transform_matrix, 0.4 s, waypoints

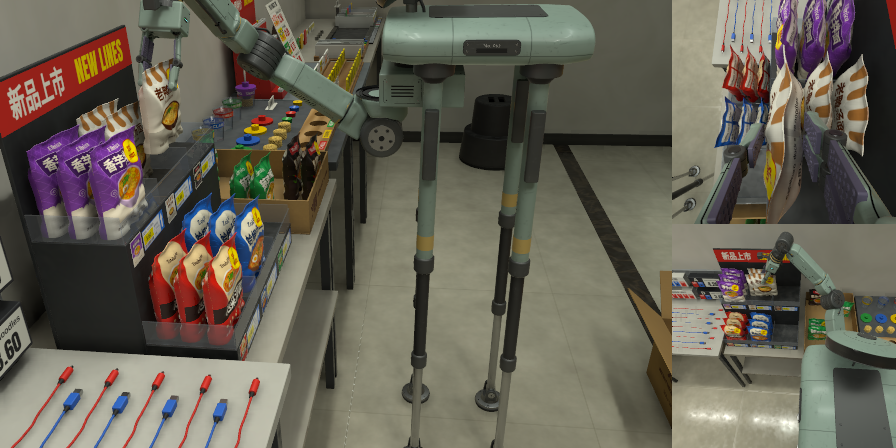R 630 417 1259, 4 49 -87, 100 0 5, 41. Base. Camera 122 1597 1568, 13 -88 -46, -99 -13 -3
matrix: -0.025 0.999 0.038 0.630 0.869 0.003 0.495 0.417 0.494 0.045 -0.868 1.259; gripper: 0.041
base: 0.000 0.000 0.000

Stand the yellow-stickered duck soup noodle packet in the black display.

matrix: -0.025 0.999 0.043 0.631 0.866 0.000 0.499 0.465 0.499 0.050 -0.865 1.253; gripper: 0.039
